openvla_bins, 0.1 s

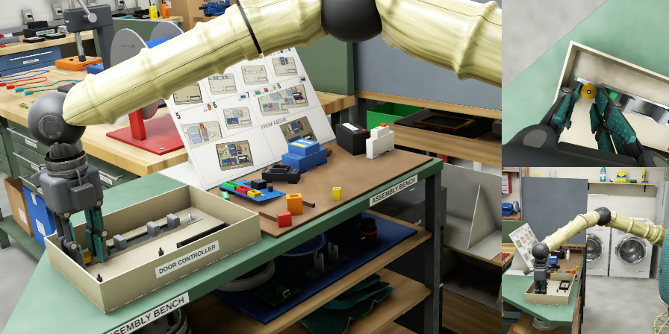R -276 143 990, 9 93 35, 74 -30 60, 29. Camera 487, -10 -93 -35

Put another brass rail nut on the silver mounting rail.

127 123 126 128 128 128 65
